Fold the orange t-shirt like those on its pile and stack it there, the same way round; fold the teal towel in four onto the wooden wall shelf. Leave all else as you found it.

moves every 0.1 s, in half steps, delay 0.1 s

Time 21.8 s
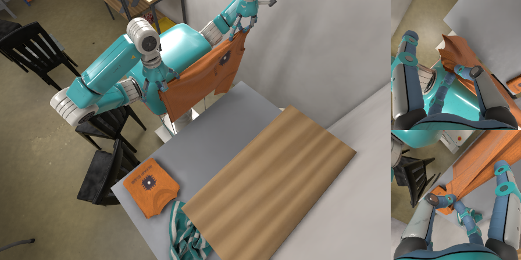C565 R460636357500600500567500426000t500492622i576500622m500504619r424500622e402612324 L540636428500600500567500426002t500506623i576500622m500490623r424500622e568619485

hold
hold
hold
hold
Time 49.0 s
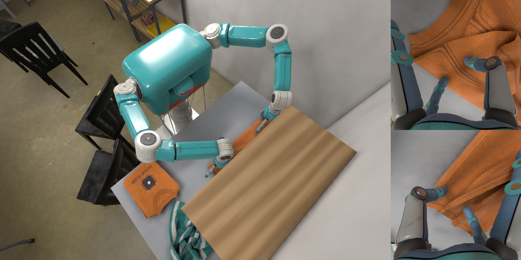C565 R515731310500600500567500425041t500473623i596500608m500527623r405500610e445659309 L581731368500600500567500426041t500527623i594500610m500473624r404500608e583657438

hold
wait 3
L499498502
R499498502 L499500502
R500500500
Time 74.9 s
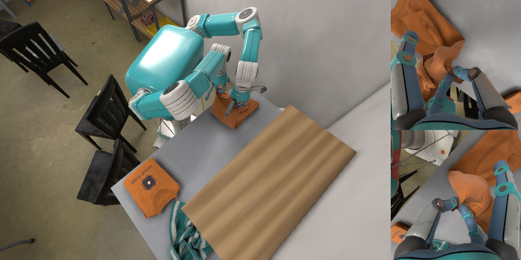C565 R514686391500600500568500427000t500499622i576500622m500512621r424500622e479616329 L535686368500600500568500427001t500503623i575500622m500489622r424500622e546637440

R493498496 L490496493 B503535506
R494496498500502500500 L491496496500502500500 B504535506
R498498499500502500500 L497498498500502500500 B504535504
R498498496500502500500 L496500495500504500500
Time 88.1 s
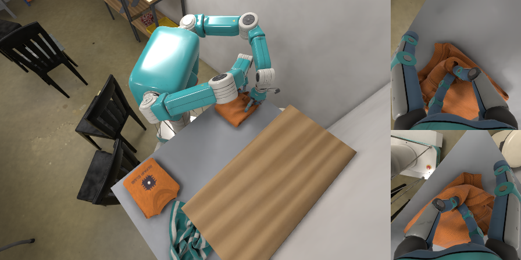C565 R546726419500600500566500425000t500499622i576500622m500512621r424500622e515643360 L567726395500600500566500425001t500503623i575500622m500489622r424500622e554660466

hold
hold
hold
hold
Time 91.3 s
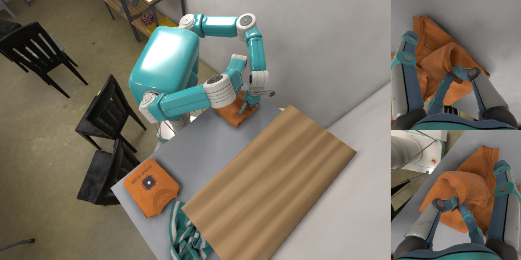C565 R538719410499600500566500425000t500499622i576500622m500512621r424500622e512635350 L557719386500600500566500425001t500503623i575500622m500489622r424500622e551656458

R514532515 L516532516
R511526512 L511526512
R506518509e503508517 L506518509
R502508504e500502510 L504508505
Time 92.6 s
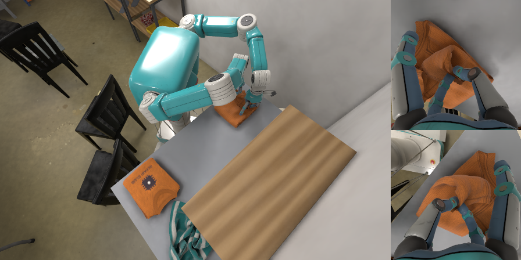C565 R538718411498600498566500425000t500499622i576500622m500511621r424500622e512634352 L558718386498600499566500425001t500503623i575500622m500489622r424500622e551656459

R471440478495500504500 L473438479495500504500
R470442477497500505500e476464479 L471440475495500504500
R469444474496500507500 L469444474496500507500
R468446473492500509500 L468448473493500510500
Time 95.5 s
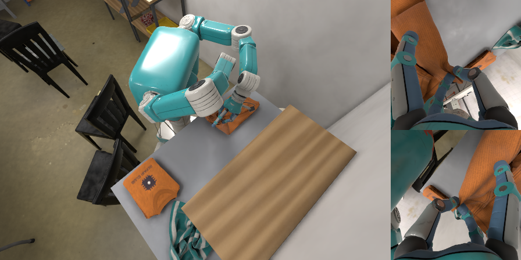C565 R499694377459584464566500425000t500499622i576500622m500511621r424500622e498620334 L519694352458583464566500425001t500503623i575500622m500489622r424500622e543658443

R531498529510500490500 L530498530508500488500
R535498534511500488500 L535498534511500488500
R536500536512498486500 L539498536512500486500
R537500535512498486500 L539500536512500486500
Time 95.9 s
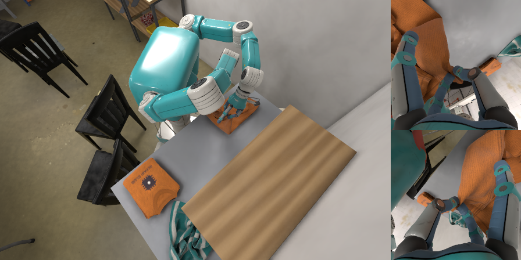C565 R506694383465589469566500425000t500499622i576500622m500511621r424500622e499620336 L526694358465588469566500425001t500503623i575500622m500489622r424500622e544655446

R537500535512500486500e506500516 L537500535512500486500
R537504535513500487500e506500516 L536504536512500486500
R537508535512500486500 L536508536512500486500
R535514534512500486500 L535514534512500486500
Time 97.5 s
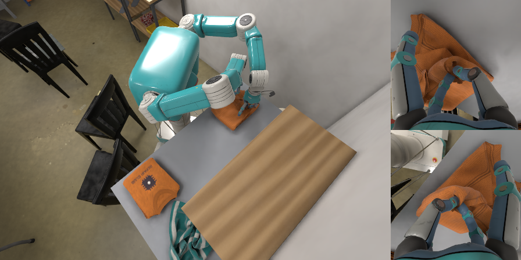C565 R537718409499600499566500425000t500499622i576500622m500511621r424500622e511633349 L556718385500600499566499425001t500503623i575500622m500489622r424500622e550656457

R516538516 L516538516
R510532510 L511532512
R507524507 L508522510
R503512507 L502510504
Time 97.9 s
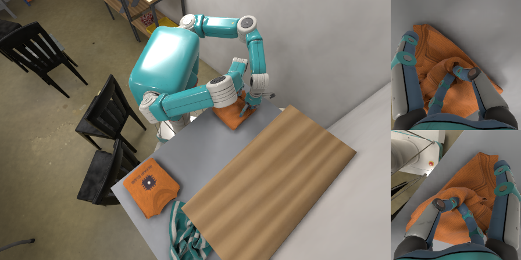C565 R540726412500600500566500425000t500499622i576500622m500511621r424500622e514639353 L560725388501600500566499425001t500503623i575500622m500489622r424500622e552660459

hold
hold
hold
R498496499
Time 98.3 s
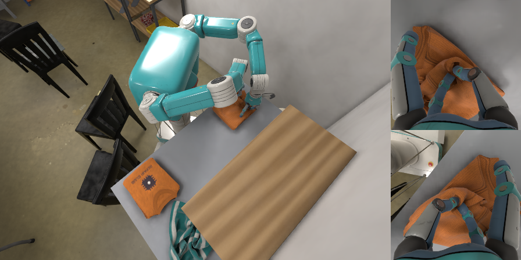C565 R540726412500600500566500425000t500499622i576500622m500511621r424500622e514639353 L560726388501600500566499425001t500503623i575500622m500489622r424500622e552660459

hold
hold
L499498502
hold
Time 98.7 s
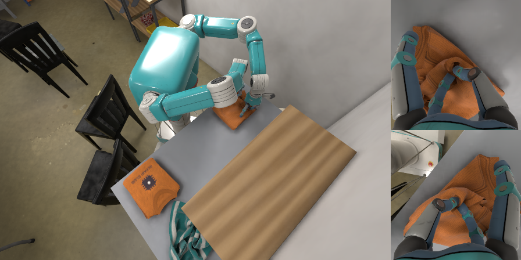C565 R540726412500600500566500425000t500499622i576500622m500511621r424500622e514639353 L560726388501600500566499425001t500503623i575500622m500489622r424500622e552660459

hold
hold
hold
hold
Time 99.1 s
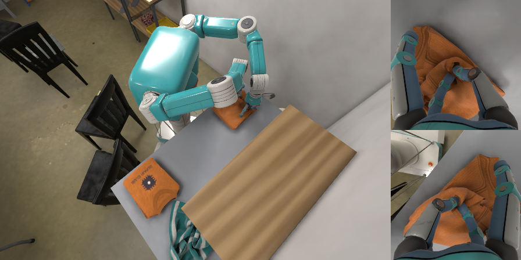C565 R540726412500600500566500425000t500499622i576500622m500511621r424500622e514639353 L560726388501600500566499425001t500503623i575500622m500489622r424500622e552660459

hold
hold
hold
hold
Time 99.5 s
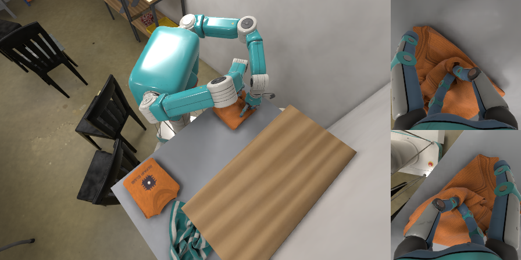C565 R540726412500600500566500425000t500499622i576500622m500511621r424500622e514639353 L560726388501600500566499425001t500503623i575500622m500489622r424500622e552660459

hold
R499498502t500525478i501500500m500466472r499500500 Lt500475478i501500500m500535470r499500499
R501498503t500510489i508500496m500479485r492500496 L499498502t500489489i508500496m500522484r492500496
R502498504t500488499i515500491m500501499r485500491 L501498503t500510499i512500494m500499498r484500490
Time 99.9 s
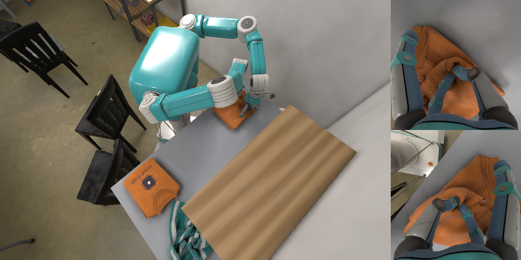C565 R540726412500600500566500425000t500499622i577500622m500511621r424500621e514639353 L560726388501600500566499425001t500503623i576500622m500489622r424500622e552660459

Rt500481500i514500491m500513502r485500491 Lt500520501i515500491m500486502r485500490
R499498504t500477502i510500493m500518504r489500492 L501498503t500521501i511500492m500482503r489500492
R499498504t500484502i508500494m500514503r492500494 Li508500494m500486503r493500495
R502498504t500494501m500506501 L501498503t500505500i506500495m500494501
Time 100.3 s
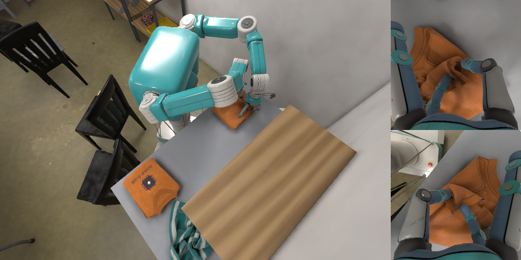C565 R540726413500600500566500425031t500477623i592500612m500522623r407500612e514640353 L560726388501600500566499425032t500523623i591500613m500478623r408500612e552660460

R502498504 Lm500499500r497500498
R502498504 L502498501t500499500
R501498503i502500498 Li501500499r499500499
R501498503 L499498502
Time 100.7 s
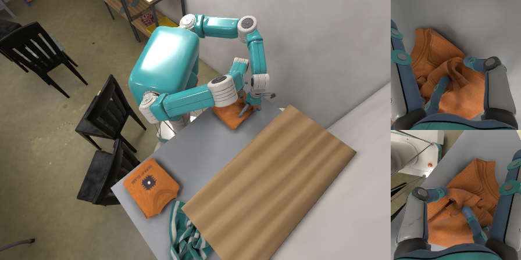C565 R541726414500600500566500425037t500475623i594500610m500525623r404500609e514640354 L561726389501600500566499425037t500526623i595500609m500475623r404500609e552660460

R501498503i503500498 L499498502
hold
Ri502500498 Lr498500498
hold
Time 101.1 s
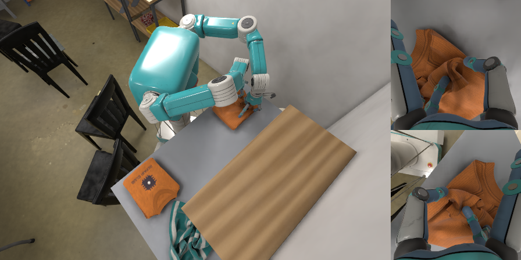C565 R541726414500600500566500425037t500475623i596500609m500525623r404500609e514640355 L561727389501600500566499425037t500525623i595500610m500475623r405500610e552660460

L499496502
R499496502 L499494502
R501482503 L501482503
R504466505 L504466505
R505454506 L507452507
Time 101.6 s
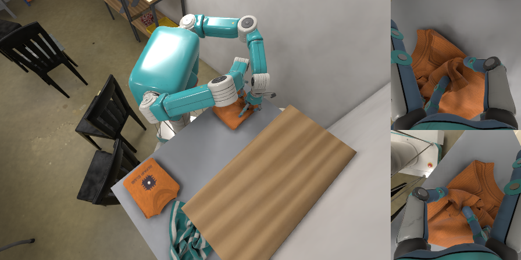C565 R542724414500600501566500425037t500475623i596500608m500525623r404500609e514639354 L561724389501600500566499425037t500525623i595500610m500475623r405500610e552658461

R503448507500498500500 L511446505500502500500
R497446508499486502500 L513446499500508500500
R491450506499474502500e490480500 L514448493500516500500
R483456508500466500500 L515454488502520501500
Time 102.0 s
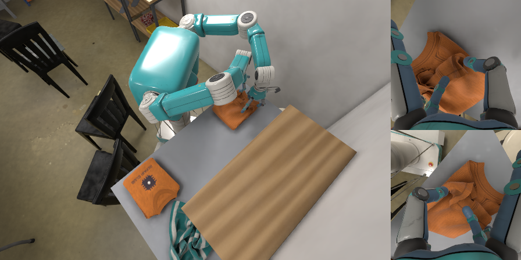C565 R542714416500600500571500430037t500475623i596500608m500525623r404500609e512635354 L564714390501600500563499422037t500525623i595500610m500475623r405500610e551654461

R476460510500464500500 L518460484502522501500
R471466514500466500500 L519468479500520500500
R469474517499468502500 L519476479500518500500
R471484514497474501500 L516482480500516500500
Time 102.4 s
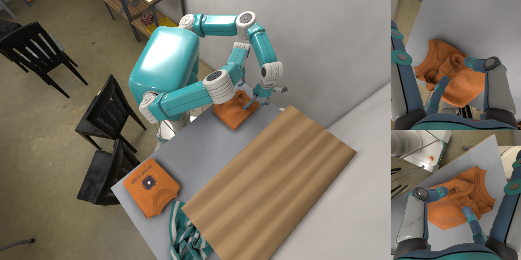C565 R537707418500600500587500450037t500475623i596500608m500525623r404500609e511632354 L568707386500600500551500414037t500525623i595500610m500475623r405500610e548653455

R476490510500482500500 L511488481500512500500
R487496505500490500500 L505494489
hold
R499498502
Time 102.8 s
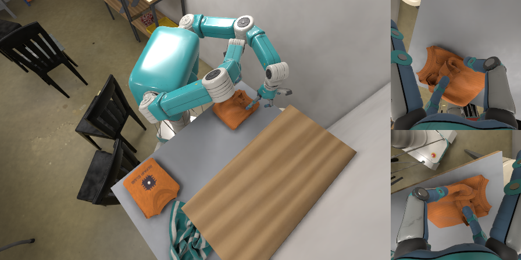C565 R534705420500600500592500461037t500475623i596500608m500525623r404500609e510632355 L570705382499600500544501410037t500525623i595500610m500475623r405500610e547653451

hold
B500500499
B500500492
B500500479
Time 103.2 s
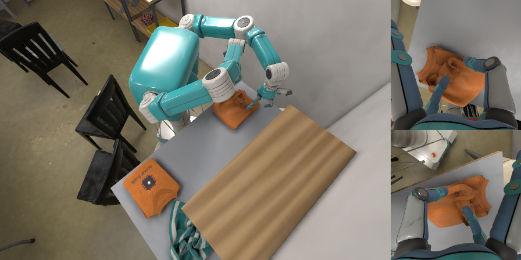C565 R534705420500600500592500460037t500475623i596500608m500525623r404500609e510632355 L570705382499600500545501410037t500525623i595500610m500475623r405500610e547653451

B500500463
R497496498 L495496497 B500499451
B500497441
B500495433
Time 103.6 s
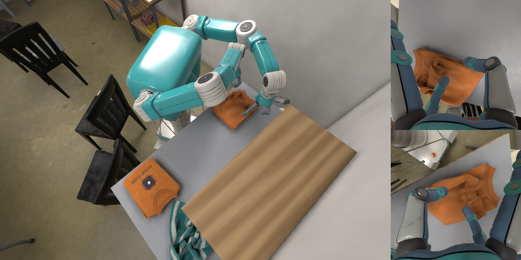C565 R533705410500600500586500448037t500475623i596500608m500525623r404500609e501632348 L564705367500600500532501405037t500525623i595500610m500475623r405500610e550653438

R498498499500502500500 B500493429
R498498499 L498498499 B500490430
B500487433
B500485440
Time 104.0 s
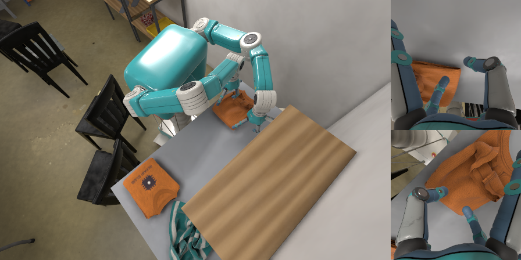C565 R529705395500600500573500432037t500475623i596500608m500525623r404500609e488632342 L552705348500600500513500401037t500525623i595500610m500475623r405500610e552653423

B499482452
B498480466
L501496503 B496478475
B496477485
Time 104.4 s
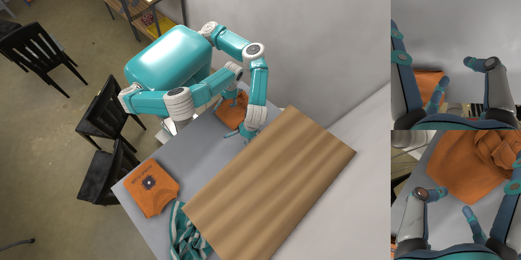C565 R527705384500600500563500423037t500475623i596500608m500525623r404500609e477632337 L543705334500600501499501400037t500525623i595500610m500475623r405500610e552653407

R497496505 L499494504498500499500
L499498502
R501498503500498500500
hold
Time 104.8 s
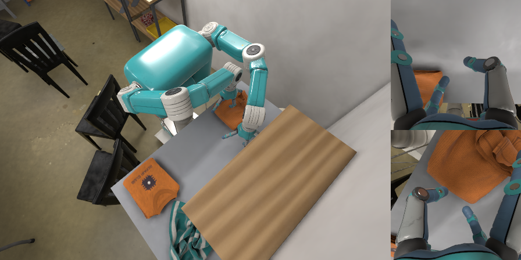C565 R526705384500600500562500422037t500475623i596500608m500525623r404500609e475632337 L541705334500600500498500400037t500525623i595500610m500475623r405500610e552653406

hold
hold
hold
hold
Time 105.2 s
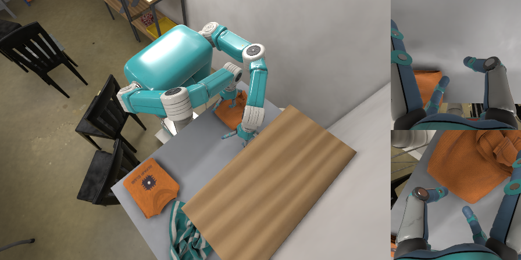C565 R526705384500600500562500422037t500475623i596500608m500525623r404500609e474632337 L540705334500600500497500400037t500525623i595500610m500475623r405500610e552653405

hold
R495498504500494500500 L501498503500506500500 B500500500
R490498508500488500500 L499498504500512500500
R486498510500480500500 L500498507500518500500
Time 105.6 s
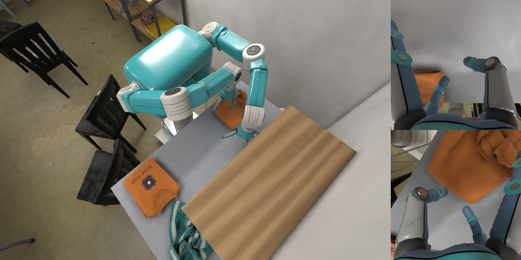C565 R526705384500600500565500424037t500475623i596500608m500525623r404500609e475632337 L541705334500600500495500400037t500525623i595500610m500475623r405500610e552653405

R480498515500474500500 L500498510500522500500
R477498516500470500500 L501498513500526500500
R479502513500468500500 L504502512500526500500
R480502511500468500500 L504502515500528500500
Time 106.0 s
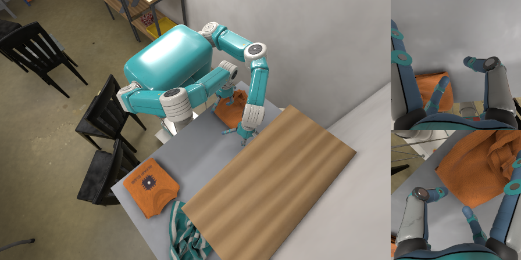C565 R522705387500600500578500438037t500475623i596500608m500525623r404500609e474632336 L541705336500600500478500403037t500525623i595500610m500475623r405500610e554654407

R481502514500468500500 L500502517500528500500
R482502512500468500500 L502504518500528500500
R483504510499468502500 L502506518500528500500
R483504510499468502500e501502498 L502506518500528500500
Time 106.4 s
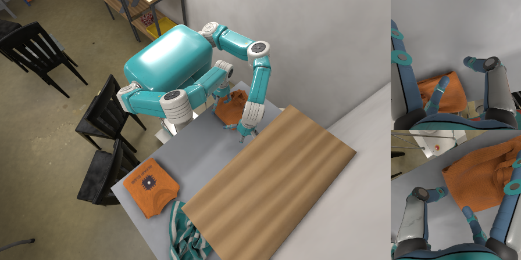C565 R518706389500600500591500458037t500475623i596500608m500525623r404500609e474634335 L542707339500600500458500409037t500525623i595500610m500475623r405500610e558654409

R483506510500468500500e500500500 L499506519498528499500
R484506509500468500500 L498506521498528499500
R486506507500468500500 L499508523500530500500
R488508507502468501500 L501510523500530500500
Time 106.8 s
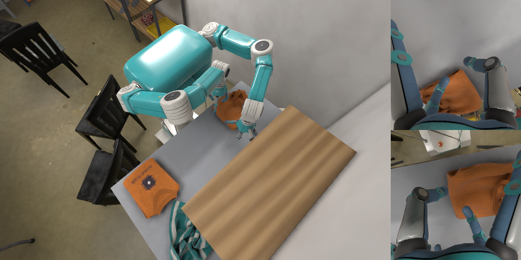C565 R515708391500600500598500481037t500475623i596500608m500525623r404500609e474634335 L542709343500600500440500420037t500525623i595500610m500475623r405500610e562655413

R488508507500468500500 L500510524500528500500
R491510506500468500500 L499510523500528500500
R491510506500468500500 L498512525500528500500
R491514503500468500500 L494516530500526500500
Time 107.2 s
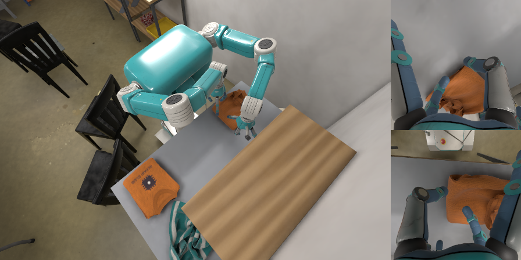C565 R512711392500600500600500508037t500475623i596500608m500525623r404500609e476638333 L542712349500600500422500437037t500525623i595500610m500475623r405500610e567656417

R492520502500468500500 L491518535500522500500
R492528502499468502500 L485522540501522498500
R493534500499468502500 L481528543501522498500
R494538498500472500500 L479534539500518500500
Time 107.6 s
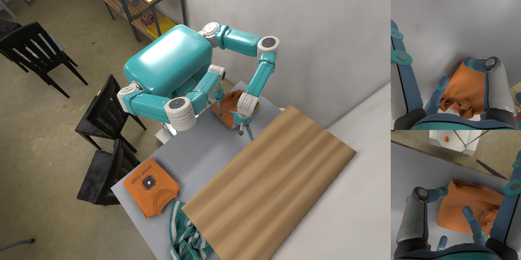C565 R511717393500600500595500532037t500475623i596500608m500525623r404500609e477643332 L540717357501600500413500451037t500525623i595500610m500475623r405500610e571658422

R497540498500476500500 L480536533502514501500
R501540496500486500500e507518500 L483538525502510501500
R503538495e506516499 L486536517500504500500
R503532495 L489532512
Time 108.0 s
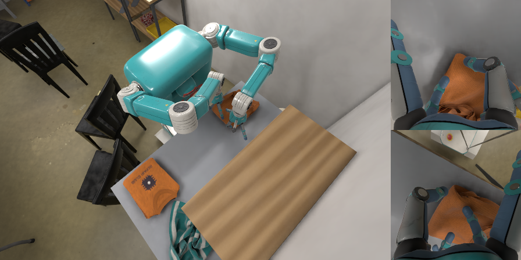C565 R511725392500600500591500542037t500475623i596500608m500525623r404500609e479646332 L537725362500600500409500458037t500525623i595500610m500475623r405500610e573661424

R502524497 L491524506
R501510498 L495512504
hold
R499498502
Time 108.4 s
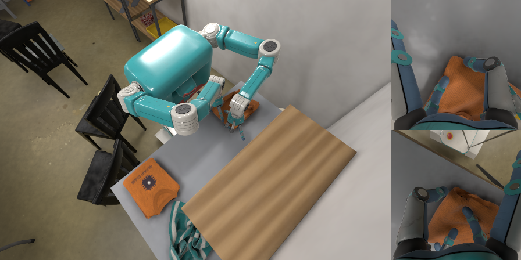C565 R511729391500600500591500542037t500475623i596500608m500525623r404500609e480650331 L535730363500600500409500458037t500525623i595500610m500475623r405500610e574664424

hold
hold
R499498502
R499500502 L497500501
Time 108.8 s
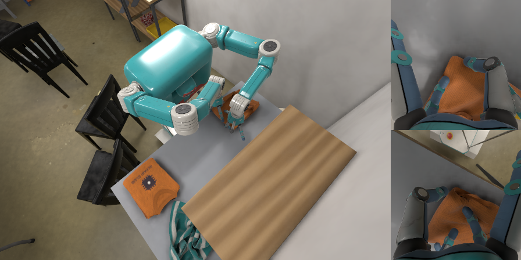C565 R511730391500600500591500542037t500475623i596500608m500525623r404500609e480650331 L535730363500600500409500458037t500525623i595500610m500475623r405500610e574664424

R499502502 L497504501
R499504502 L499506502
R499504502 L499506502
R499504502 L499506502
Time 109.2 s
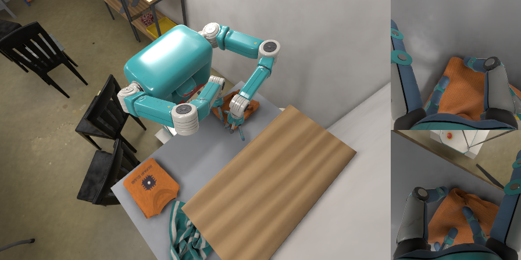C565 R511731391500600500591500542037t500475623i596500608m500525623r404500609e480650332 L535731363500600500409500458037t500525623i595500610m500475623r405500610e574665424

R497504501 L499504502
R498506499 L500504500
R500506500 L500506500
R499504502 L499506502
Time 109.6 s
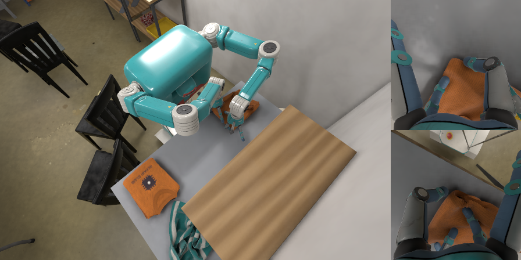C565 R511732391500600500591500542037t500475623i596500608m500525623r404500609e480651332 L535732363500600500409500458037t500525623i595500610m500475623r405500610e574666423

R499504502 L499504502
L497504501
R500502500m500500501 L497506501
R497502501 Lm500499501
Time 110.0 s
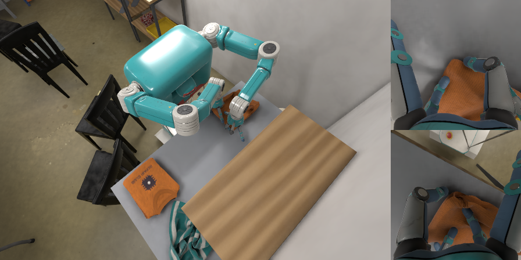C565 R512733391500600500591500542036t500475623i596500608m500524623r404500609e480652332 L535734363500600500409500458036t500525623i595500610m500476622r405500610e573667423

R497502501
Rm500501501
R498504499 Lm500499502
L499504502
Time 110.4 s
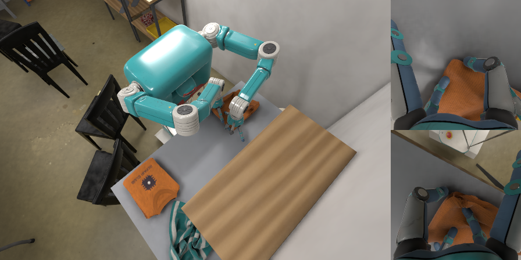C565 R512733391501600500591499542036t500475623i596500608m500524623r404500609e480652332 L535734363501600500409501458036t500525623i595500610m500476622r405500610e573667423

Rm500502501
R497502501 Lm500498502
hold
hold
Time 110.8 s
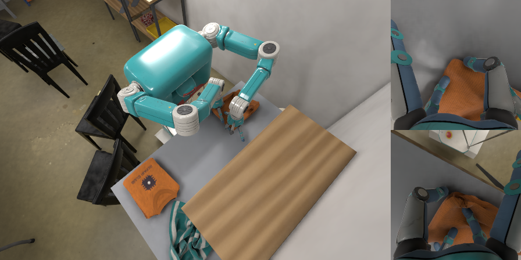C565 R512733391501600500591499542036t500475623i596500608m500524623r404500609e480652332 L536734363501600500409501458036t500525623i595500610m500476623r405500610e573667423

Rm500503502
Rt500505500m500497501 Lt500496501m500504501r499500499
R500502500m500496501 L499504502t500496500
Rt500505500 L501504503t500495500m500505500
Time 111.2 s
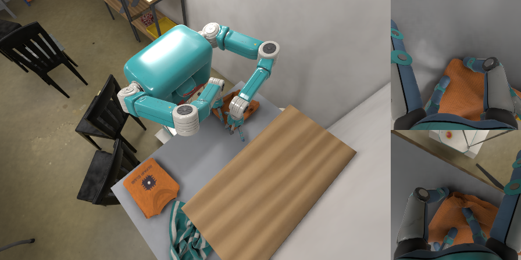C565 R512733391501600500591499542031t500478623i596500608m500522623r404500609e480652332 L536734363501600500409501458031t500523623i595500610m500479623r406500610e573667423

R499502502t500505500m500495500 Lt500494500m500505500r498500498
R499504502t500506500m500495500 L501504503
R501504503t500506500 Lt500494500m500504501
Rt500506500m500496501 L501504503t500494500m500498501
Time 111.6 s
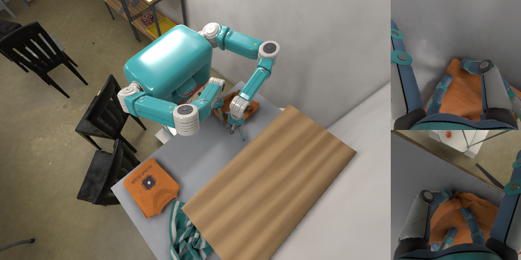C565 R512733392501600500591499542021t500483624i596500608m500518622r404500609e481652332 L536734363501600500409501458022t500518624i595500610m500483622r406500610e574667424

R499502502t500506500m500497501 L501504503t500493499
R500504500t500506500m500496501 L501504503t500493499
R500504500t500507499m500501500 L502504504t500493499
R499504502t500507499
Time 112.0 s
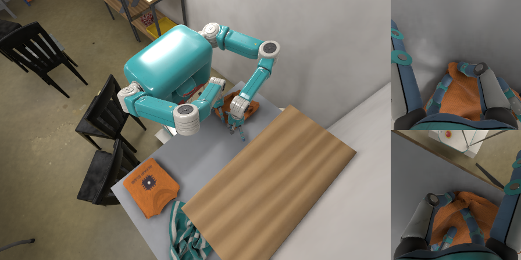C565 R513733392501600500591499542013t500489624i596500608m500515623r404500609e481652332 L536734364500600500409500458015t500511624i595500610m500483622r406500610e574667424

R499504502t500508499 L502504504t500494499
R502504501t500504498m500500501 L503504502t500494499
Rt500514491i498500502m500483492r501500501 Lt500494499
Rt500524482i495500504m500469480r504500503 Lt500494496i501500499m500505498r498500498
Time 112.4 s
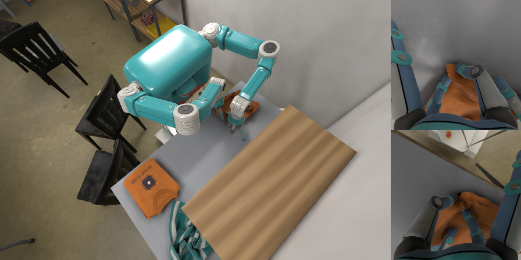C565 R513733392501600500591499542008t500494624i596500608m500515622r404500609e481652333 L537734364500600500409500458011t500507624i595500610m500483622r406500610e574667424

Rt500529475m500463468r506500505 Lt500483488i499500501m500522488r501500500
Ri495500504m500464470r505500504 Lt500474479i496500503m500534476r503500502
Rt500527476i495500504r505500504 L501504503t500475478i494500505m500534473r505500504
Ri495500504m500465471r505500504 Li494500504r504500503
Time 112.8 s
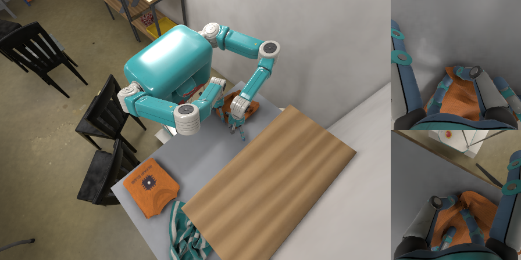C565 R513734392500600500591500542004t500495623i591500613m500512621r409500613e481653333 L537734364500600500409500458002t500503621i592500612m500487620r410500614e574667424

Ri494500504r506500504 Li495500504r503500502
Ri494500504 Li494500504r502500502
Ri494500504 Li494500504
R499498502i494500503r504500502 L502498501i496500502r501500501
